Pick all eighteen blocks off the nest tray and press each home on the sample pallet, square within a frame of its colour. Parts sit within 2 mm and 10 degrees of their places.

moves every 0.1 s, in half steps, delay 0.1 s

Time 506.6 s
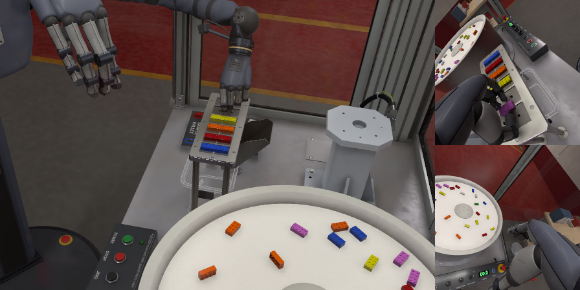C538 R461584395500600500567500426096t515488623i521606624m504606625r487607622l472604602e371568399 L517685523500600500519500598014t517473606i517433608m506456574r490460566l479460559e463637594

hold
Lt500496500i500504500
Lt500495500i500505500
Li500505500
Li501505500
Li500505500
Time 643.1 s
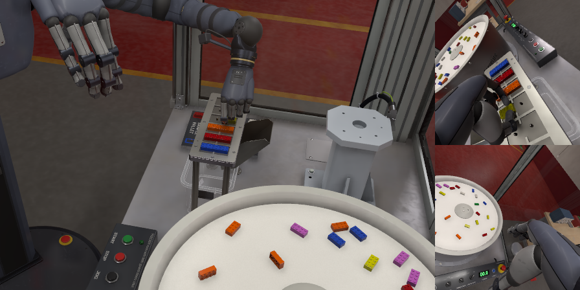C538 R461584395500600500567500426096t515488623i521606624m504606625r487607622l472604602e371569399 L517684507499600501519500598003t519466609i519442611m507455563r490457555l478458551e469644584

L501482496506500503500
L497492500501500501500
L492502503494500497500
L497492500499500499500
L501482496504500501500e518476498
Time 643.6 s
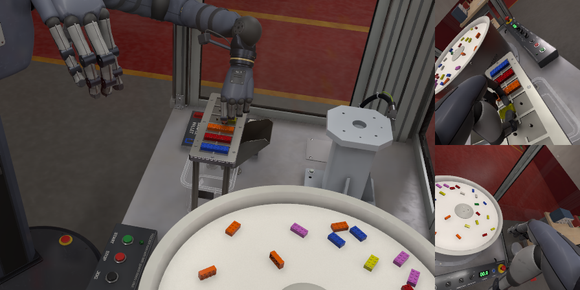C538 R461584395500600500567500426096t515488623i521606624m504606625r487607622l472604602e371568399 L517684507500600499519501598003t518466609i519442611m507455563r490457555l478458551e468644585

L497492500e506488503
L492502503496500496500e489506509
L497492500499500499500
L503482497504502501500
L497492500501502501500
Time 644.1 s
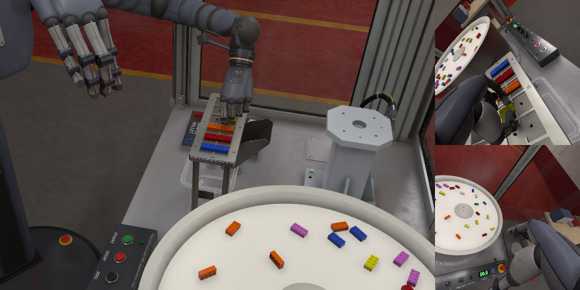C538 R461584395500600500567500426096t515488623i521606624m504606625r487607622l472604602e371569399 L517684507500600500519500598003t518466609i519442611m507455563r490457555l478458551e469643585

L492502503494500497500
L497492500499498499500
L501482496504500501500
L497492500501500501500
L492502503496500499500
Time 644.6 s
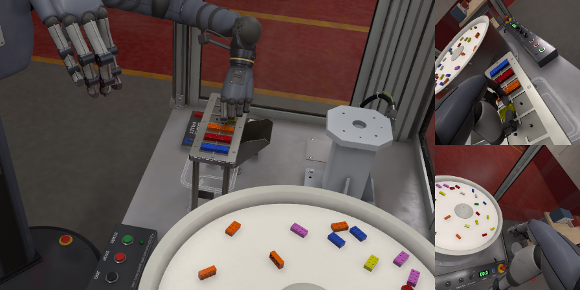C538 R461584395500600500567500426096t515488623i521606624m504606625r487607622l472604602e371569399 L517684507499600501519499598003t519467609i519442611m507455563r490457555l478458551e470642585

L497492500499500499500
L503482497504500501500
L497492500501500501500
L492502503494500497500
L497492500499500499500
